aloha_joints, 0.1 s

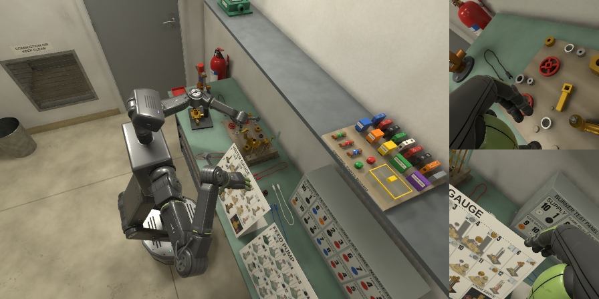R joints 27 94 19 137 -81 93 -132, 305 -316 1205, -1 0 -100, 100 1 -1, 96, tips 15 -12 123, 21 106 124, 4 106 125, -13 107 122, -28 104 102. L joints 85 19 -98 66 -123 95 -64, 612 196 946, 0 0 -100, -38 -92 0, 32, tips 15 -23 124, 24 -71 125, 6 -70 125, -10 -40 66, -21 -39 60. Torso joints 469. Base. Camera 46 -726 2114, 27 54 -80, 92 -40 4
[1.485, 0.331, -1.716, 1.143, -2.155, 1.663, -1.117, 0.34, 0.015, -0.023, 0.124, 0.024, -0.071, 0.125, 0.006, -0.070, 0.125, -0.010, -0.040, 0.066, -0.021, -0.039, 0.060, 0.474, 1.639, 0.327, 2.398, -1.408, 1.628, -2.299, 1.00, 0.015, -0.012, 0.123, 0.021, 0.106, 0.124, 0.004, 0.106, 0.125, -0.013, 0.107, 0.122, -0.028, 0.104, 0.102, 0.469, 0.000, 0.000, 0.000]

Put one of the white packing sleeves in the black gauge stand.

[1.429, 0.294, -1.721, 0.991, -2.151, 1.656, -1.055, 0.34, 0.015, -0.023, 0.124, 0.024, -0.070, 0.126, 0.006, -0.071, 0.125, -0.009, -0.040, 0.066, -0.021, -0.039, 0.060, 0.474, 1.638, 0.327, 2.398, -1.408, 1.629, -2.300, 1.00, 0.015, -0.012, 0.123, 0.021, 0.106, 0.124, 0.004, 0.106, 0.125, -0.013, 0.107, 0.122, -0.028, 0.104, 0.102, 0.469, 0.000, 0.000, 0.000]
